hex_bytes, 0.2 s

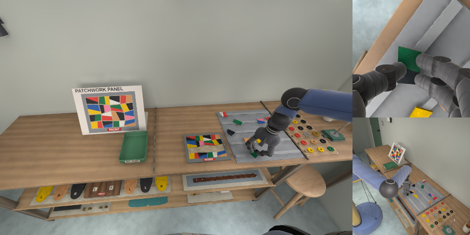R 447 694 428, -1 100 1, -63 -1 78, 12, tips 0 -18 176, 15 16 178, -15 16 178. Base. Head -5 45. Camera 735, 0 71 71, 100 1 0

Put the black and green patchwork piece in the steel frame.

88386E7E580C7EC6CFFFF800800800800800800800800800800800800800800
